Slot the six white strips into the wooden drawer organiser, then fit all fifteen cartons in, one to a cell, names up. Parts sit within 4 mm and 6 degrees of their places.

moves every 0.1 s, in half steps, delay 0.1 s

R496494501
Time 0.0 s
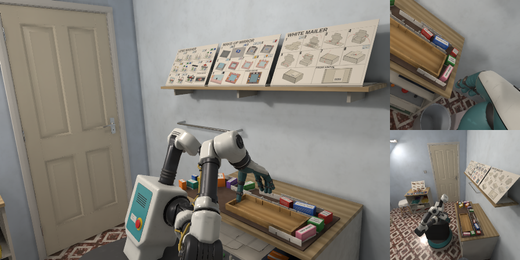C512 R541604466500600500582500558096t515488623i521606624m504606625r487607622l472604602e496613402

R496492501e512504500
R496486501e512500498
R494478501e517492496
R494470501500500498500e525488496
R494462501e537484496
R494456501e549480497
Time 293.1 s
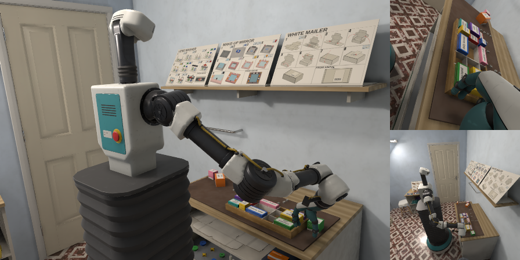C512 R596650485501600500465500594069t515505624i524588625m507589625r490540566l478539559e536579435

R526500544500542500500
R526500544500542498500
R526500544500540498500
R526500542500540498500
R526500542500540498500
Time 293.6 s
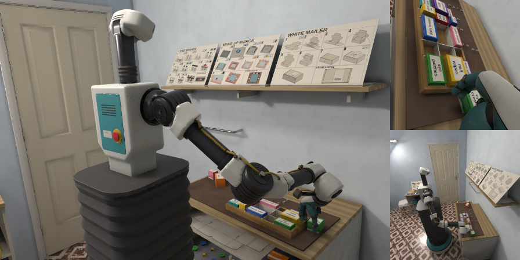C512 R603651495501600500498500600069t515505624i524588625m507589625r490540566l478539559e535583440

R526500542500542500500
R526500544500542500500
R526498542500542498500
R526500542500542498500
R526498542500542498500
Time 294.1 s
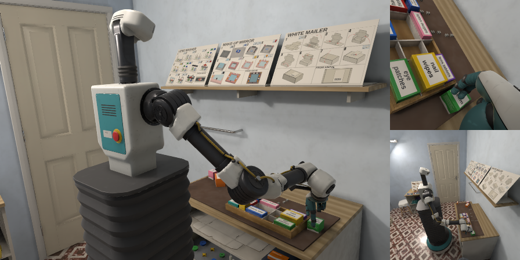C512 R609652505500600499532501595069t515505624i524588625m507589625r490540566l478539559e533588449

R526498542500540500500
R526498542500540500500
R526504540500540498500
R523512538500538498500
R518524529500530498500
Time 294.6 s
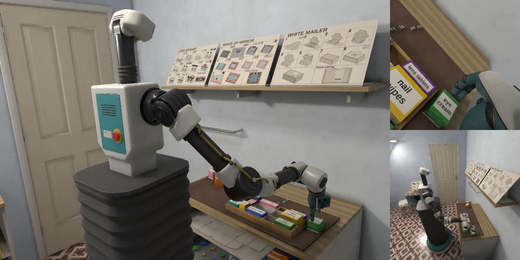C512 R616653515500600500561500579069t515505624i524588625m507589625r490540566l478539559e531592462

R511530522500520498500
R504524511
R499508504500504500500
hold
R496496499
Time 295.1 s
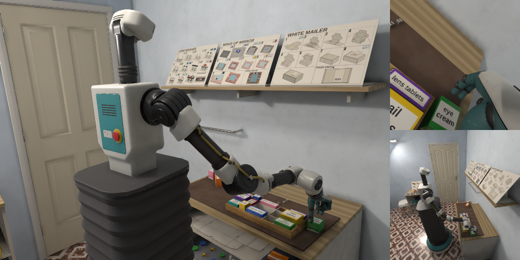C512 R619658518500600500570500571069t515505624i524588625m507589625r490540566l478539559e531592469

hold
R496504499
R498514500498500498500
R498524500
R496528499
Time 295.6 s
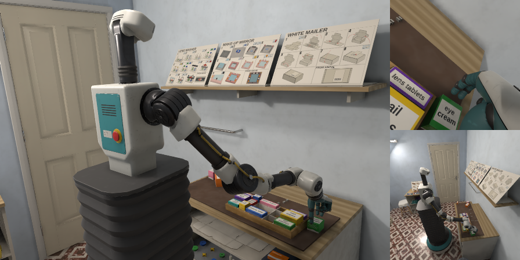C512 R619661518500600499570500571069t515505624i524588625m507589625r490540566l478539559e531592470

R496522499t500505500i500495500m499495500
R498512500
Ri500495500m500495500
Rt500504500i500495500m500495500
Rt500504500i500495500m500495500
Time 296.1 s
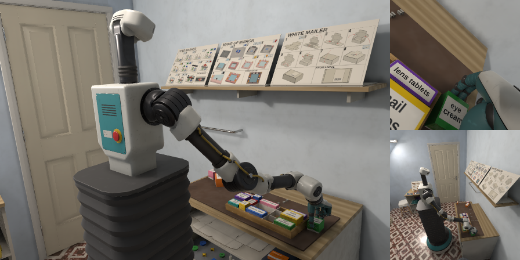C512 R619665518500600499570500571058t515510624i524582625m506583625r490540566l478539559e532591473

Rt500504500i500495500m500495500
Rt500499500i499500500m500495500
Rt500503500i500499500m500499500
R496482499t500508499i500497499m500498499r500500498l501500498
R496456499r500500497
R491428503t500508499i500496500m500496499l501501497
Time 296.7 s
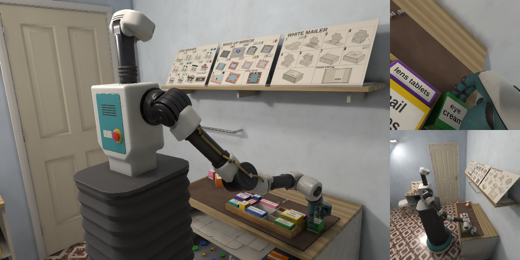C512 R619663518500600499570500571053t515512624i524580625m506580625r490540565l479539558e531592471

R480412509500500498500i499495500r500500497
R456418522500502498500t501507500r500500497l500500498
R428436538501504496500l500500498
R403460550501506494500i500496500r500500497l500500498
R392480556499506494500
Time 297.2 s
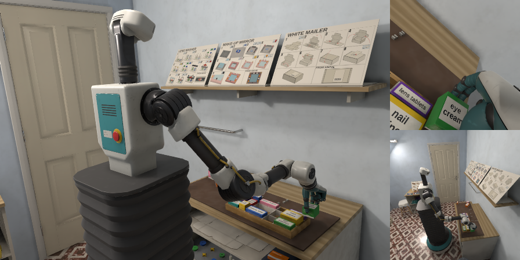C512 R610647523503600500571498570052t515512624i524579625m506579625r490540561l479540555e523598463

R392492558499506494500r500501498l500501498
R396500557499506494500
R410508549501504494500
R430516538501504496500r499501499
R454516523
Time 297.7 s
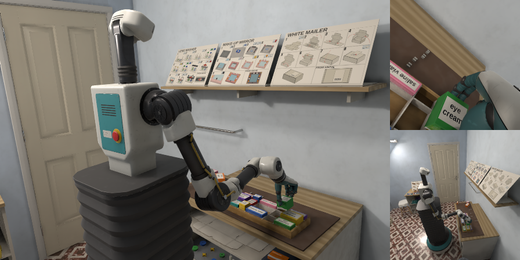C512 R587647536508600499574494567052t515512624i524579626m506579625r490541558l478541552e503607469

hold
R493502503
hold
hold
hold
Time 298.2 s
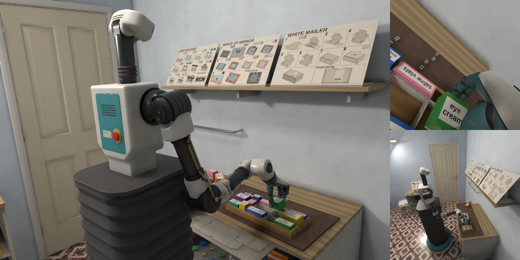C512 R583649538508600499575494566052t515512624i524579626m506579625r490542558l478541552e501607471

R496500501
R498506502
R498510500
R500512500
R500510500
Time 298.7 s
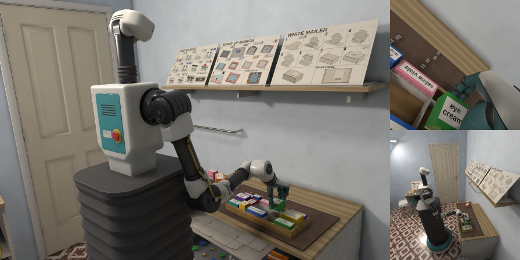C512 R583651538508600499575494566052t515512624i524579626m506579625r490542558l478541552e500607471

R500510502
R498510502
R498510502
R498510500502500500500
R500510500
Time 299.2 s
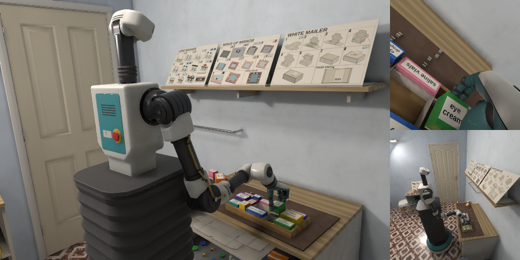C512 R583654538508600499575494566052t515512624i524579626m506579625r490542558l478541552e500607471

R500508500
R500508502
R496504501
R494504501
R494502499500500502500
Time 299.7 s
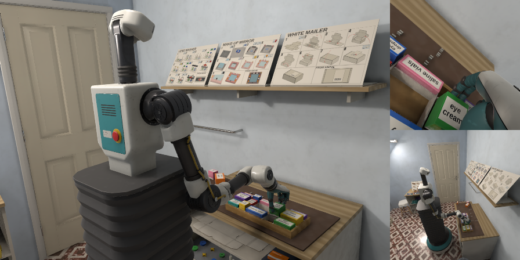C512 R583656538508600500575494566052t515512624i524579626m506579625r490542558l478541552e500607471

R498506500501500506500
R502508498501500508500
R504508501501500508500
R504510501501500506500
R502510500501500506500
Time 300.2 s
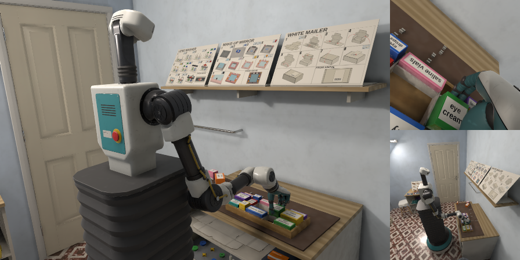C512 R584659538502600501575498566052t515512624i524579626m506579625r490542558l478541552e502607472

R502510500501500506500
R500508500
R500508500
R498508500
R498510500
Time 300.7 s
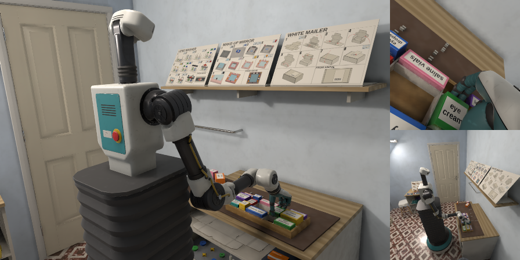C512 R584662538500600501575500566052t515512624i524579626m506579625r490542558l478541552e504606472

hold
R498496500
hold
hold
hold
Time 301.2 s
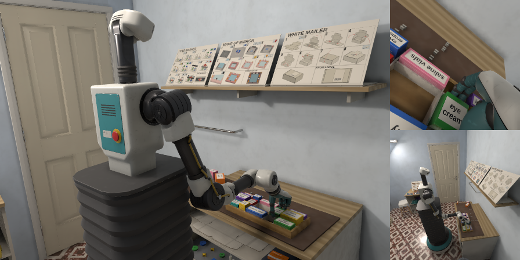C512 R584662538500600501575499566052t515512624i524579626m506579625r490542558l478541552e504606472

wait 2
Rt500507500i499497500m500498500
R498494500t500502500i500499500m500499500
Rt500499500i500501500m500501500
R498490500t500497500i500503500m500503500
R498472502t500495500i500505500m500505500
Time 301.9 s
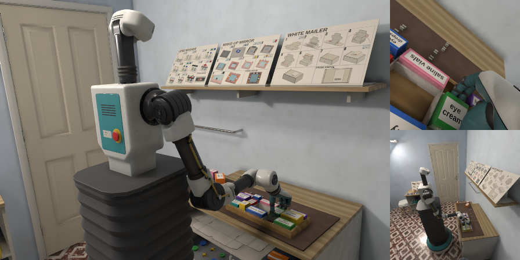C512 R584662538500600501575500566054t515510625i524580626m506580625r490542558l478541552e504606472

R498450502t500494500i500507500m500507500r500499503l500500502
R498438502t500497500m500505500r500499504l500500503
R496442499l500499503
R496462499l500500503
Rr500500502
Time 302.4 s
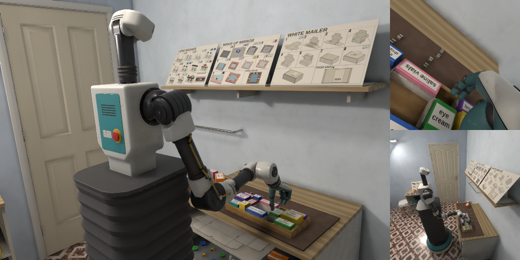C512 R584651538500600501575499566066t515506625i524587626m506587625r490541562l478540555e505606470

Rl500500502
Rr500500502
Rr500500502
Rr500500502l501500501 B502503504
B509512514
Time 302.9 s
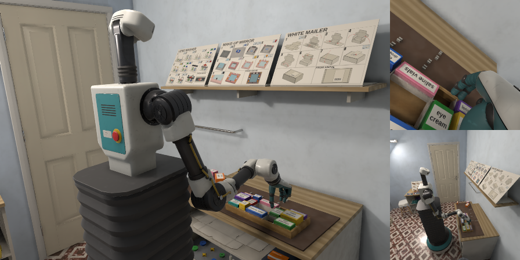C512 R584650538500600501575500566066t515506625i524587626m506587625r490541565l478540558e505606471

Rr500500501 B519524528
Rl500499501 B528535541
B533543550
B536548555
B535547553
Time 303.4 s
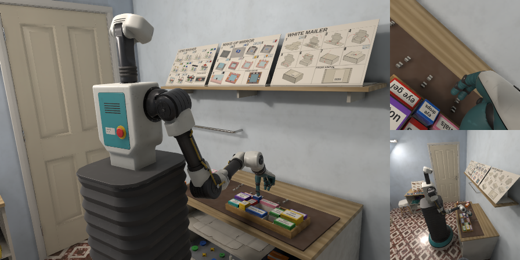C512 R570650581499600501565500576066t515506625i524587626m506587625r490541566l478539559e501606503

Rl501500500 B530540546
B522529535
B512516520
hold
hold
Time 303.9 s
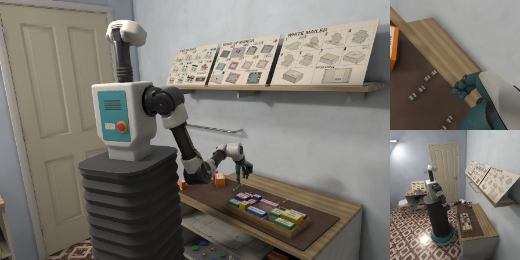C512 R555650610500600500556500583066t515506625i524587626m506587625r490541566l479539559e496606523

hold
hold
hold
hold
hold
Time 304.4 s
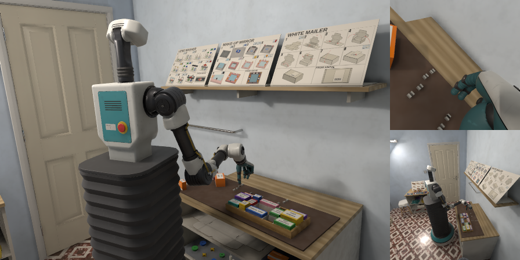C512 R556650609500600501556500583066t515506625i524587626m506587625r490541566l479539559e496606524

hold
hold
R483496520500492500500t500488500i500513500m500513500
R465496543500482500500t500482499i500518499m500519500
R447496571500470500500i500515498
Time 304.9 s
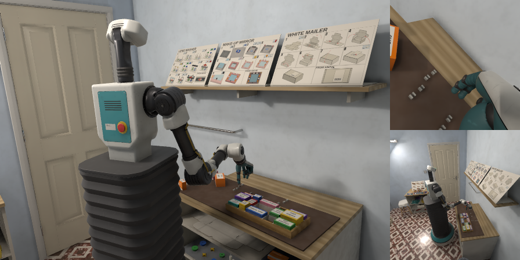C512 R554650612499600501552500585089t515495625i524600626m506598626r490541566l479539559e495606527

R441498582500466498500
R436500589500462498500
R434500589500462500500
R434498587500462500500
R434498587500462500500
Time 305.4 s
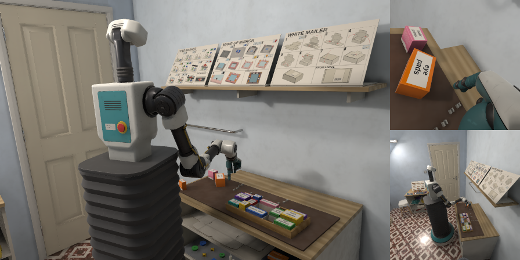C512 R540651632500600500525500597096t515488623i524602625m506606625r490541566l479539559e490602544

R439500584500464500500
R442504578500468500500
R455514558500476498500
R468522540500482498500
R483518520
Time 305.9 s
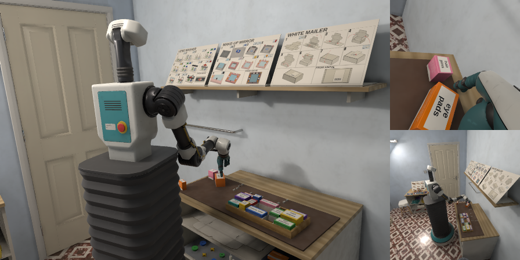C512 R528654649500600500502500600096t515488623i524602625m506606625r490541566l479539559e488595558

R493506507502496500500
hold
hold
hold
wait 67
R496508501
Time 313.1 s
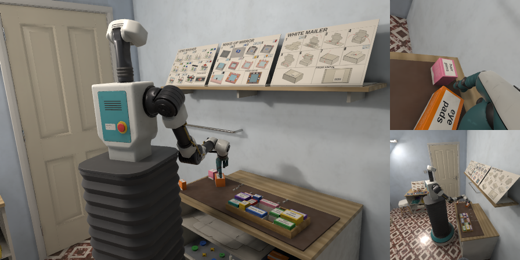C512 R528655650500600500500500600096t515488623i524602625m506606625r490541566l479539559e488594559

R495518503
R495524503
R498520502t500509501i500497500m500495500
R498512500i500497500
R498506498t500508501i500501500m500495500
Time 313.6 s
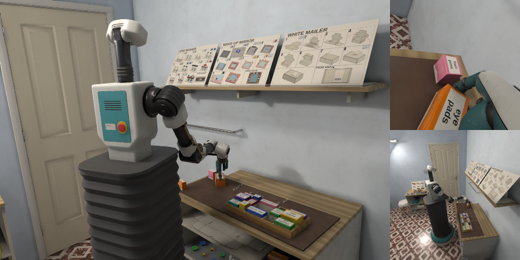C512 R527660651500600501500499600093t515493624i524599626m506602625r490541566l479539559e489593561

R496502497498500500500t500502501i500504499m500495500
R496502497i500504499m500495500
Rt500503500m500499500
Rt500509501i500499500m500499500
Rt500513502i500496501m500496501r500500497l500500497
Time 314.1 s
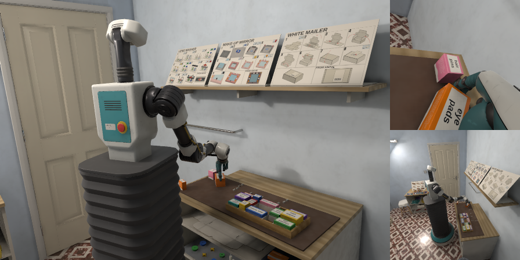C512 R527661650500600500500500600092t515494624i524603625m506600625r490541566l479539559e489593561

R498492498m500495501
R498466498t500512501i500496501m500493500r500500497l501500497
R501434492500498500500m500492500r500500497l501501498
R510408471500494498500t500510501l501501498
R523406445500488498500r500500497l500500498
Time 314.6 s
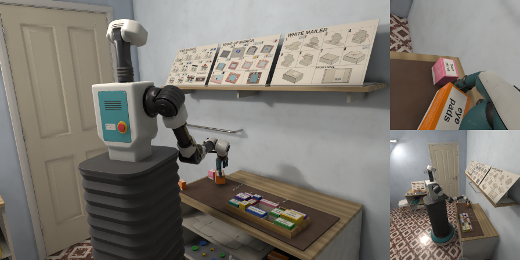C512 R528651649500600500498500600089t515497624i524602625m506600625r490541561l479540555e488595558

R535428414500482498500r500501497l500500498
R544454395502478500500
R550480384500476500500r500501497l500501498
R553492381500474500500
R552496383500474498500
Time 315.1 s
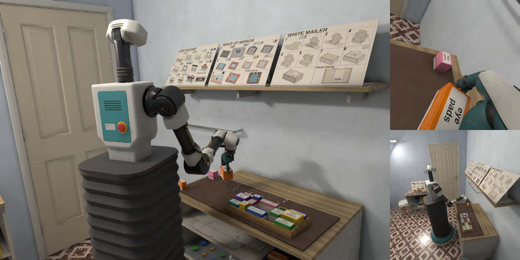C512 R538641625502600501482499598089t515496624i524601625m506600625r490541557l478541552e498602538

R550498382502474498500r500501499l500501499
R550496382502474498500
R551496380500476500500
R551496380500476500500
R553498381502476500500
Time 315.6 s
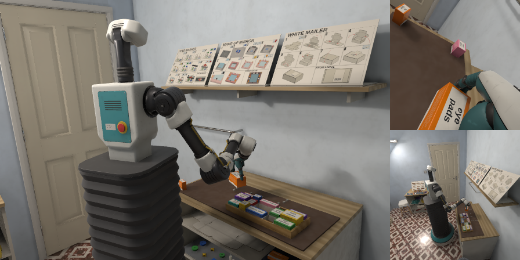C512 R552642595503600503461498592089t515496624i524601625m506600625r490542556l478542551e517597509

R552498383502474500500
R552496385502476500500
R550496384502476500500
R550498384502476500500
R549502388502476500500
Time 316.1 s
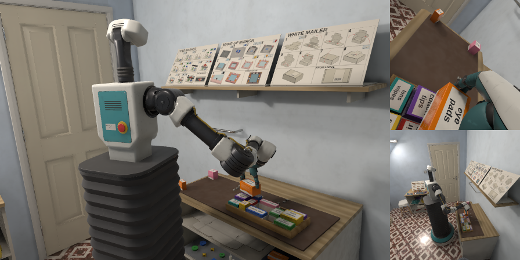C512 R563642570502600506445497583089t515496624i524601625m506600625r490542556l478542551e535575484

R546504396502478500500
R537514415500482500500
R525520439500486500500
R511516467
R502506488
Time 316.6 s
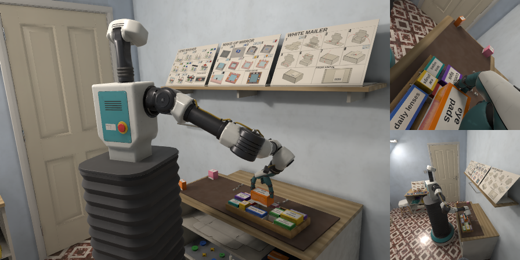C512 R571645552502600507434496575089t515496624i524601625m506600625r490542556l478542551e539564479

hold
hold
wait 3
R500496502
hold
hold
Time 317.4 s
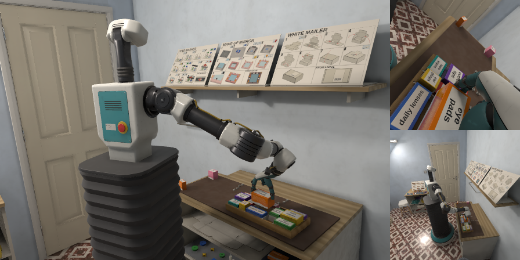C512 R571646551502600507434496575089t515496624i524601625m506600625r490542556l478542551e539564479

Rt499510501r500501499
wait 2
R498500502
R498504502
R498508502500500498500
R498508502
R498510502
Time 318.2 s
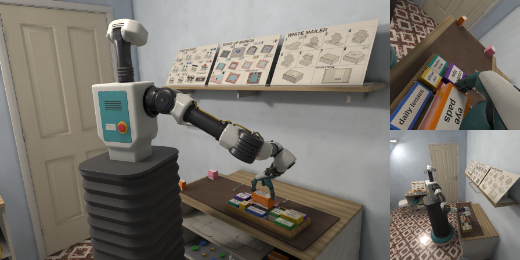C512 R571647552502600507434496575089t515496624i524601625m506600625r490543556l478542551e538566480

R498510500500500498500
R498510500
R498510500
R498510502
R498508502500500498500
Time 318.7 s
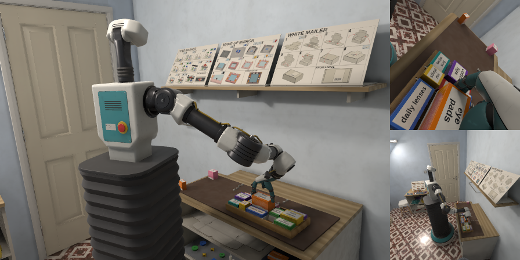C512 R571650551503600507434497575089t515496624i524601625m506600625r490543556l478542551e537570481

R498506502
R498504498
R499502496
R498502498498500502500
R499506504494500501500
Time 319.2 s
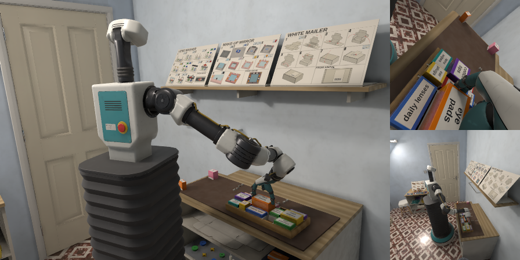C512 R571652551504600507434497575089t515496624i524601625m506600625r490543556l478542551e536571481

R499508506491500503500
R499510506
R499508506494500501500
R499510506494500501500
R499508504
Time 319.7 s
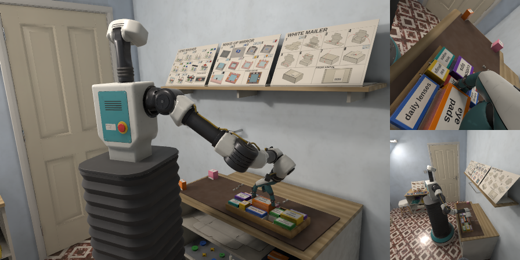C512 R571655552502600502434500575089t515496624i524601625m506600625r490543556l478542551e534576486

R498510502
R498510500
R498508500
R498504502
hold
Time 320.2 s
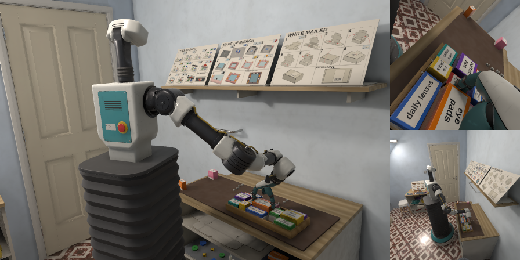C512 R572658552502600501434500575089t515496624i524601625m506600625r490543556l478542551e533579488

hold
hold
Rt501507501i500498501m500494501
R498494500t500502500i500499500m500498500
R498492500t500499500i500501500m500501500
R498490500t499497500i500502499m500503500
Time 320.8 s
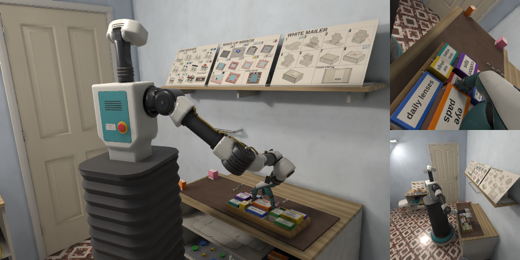C512 R571658552502600501434500575092t515494624i524602626m506600625r490543556l478542551e533579488

R498478500t500496500i500504499m500506500
R498464502t500493499i500504499m500506500r500498504l501498502
R498458502t500495499l500499503
R496462499m500501500r500498507l501498506
R498474500r500500504l500499503
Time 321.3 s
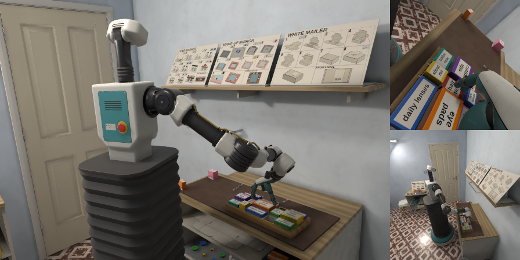C512 R571652552502600501434501575096t515487623i524606624m506607625r490541560l478540554e536573484

Rr500500503l501498503
Rr500500502l500499503
hold
Rr500500502
Rr500500502 B502502504
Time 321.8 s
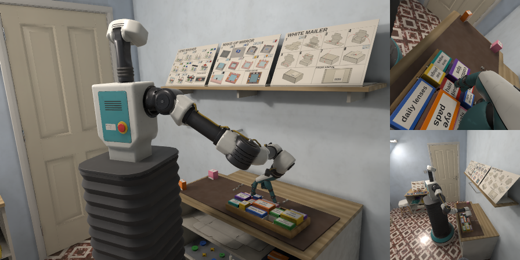C512 R571650552502600501434501575096t515487623i524606624m506606625r490541564l478539559e536572484

B505508516
B511516532
B516525548
B520531560
B522536568
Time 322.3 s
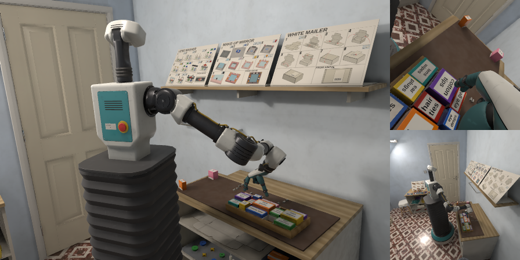C512 R562650578501600501425500566096t515487623i524606624m506606625r490541566l478539559e535572507

B524538573
B523537571
B520532563
B516527552
B512519538
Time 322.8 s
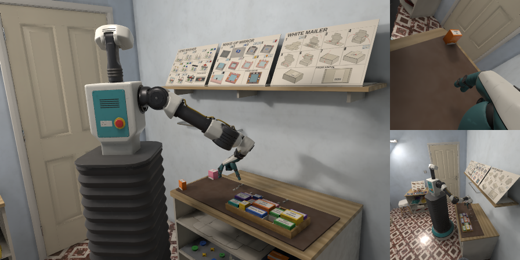C512 R534650625501600501412501547096t515487623i524606624m506606625r490541566l478539559e526572548

B507510521
hold
hold
hold
hold
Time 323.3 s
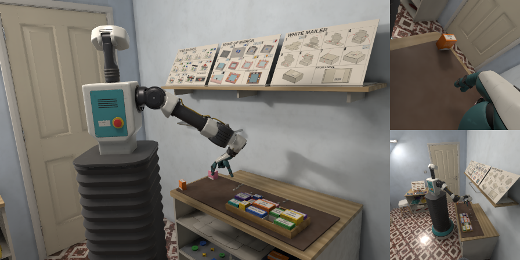C512 R530651630501600501410500544096t515487623i524606624m506606625r490541566l478539559e524572555

R491494503
hold
hold
hold
R497498504500502500500t500502501i500498501m500499500
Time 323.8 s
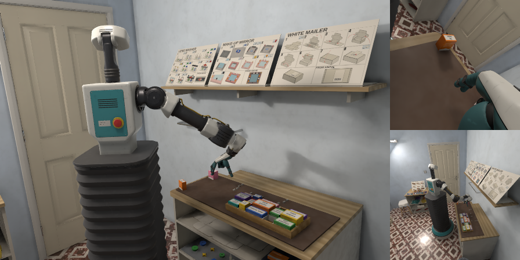C512 R530650631501600501410501544096t515487623i524606624m506606625r490541566l478539559e524572554

R490498527500508500500t500512502i500485501m500488500
R481496558500518500500
R474498589500528500500t500514501i500489500m500488500
R469498609498534500500t500510500m500488500
R466500618498536500500t500509500i500495500m500495500
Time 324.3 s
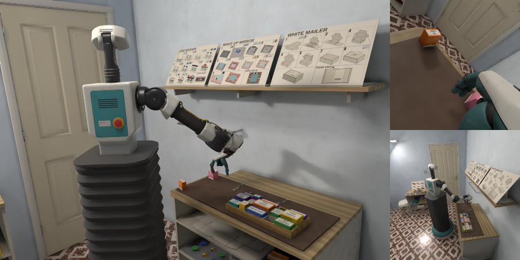C512 R526651645501600501418500557072t515504625i524591625m506591625r490541566l478539559e517581563

R466498620500538500500t500503500m500495500
R468502615500538500500t500502500i500496500
R472506607500534500500t500502500i499500500m500497500
R477516584500526500500t500501500i500499500
R481524560502520500500t500501500i500498500m500498500
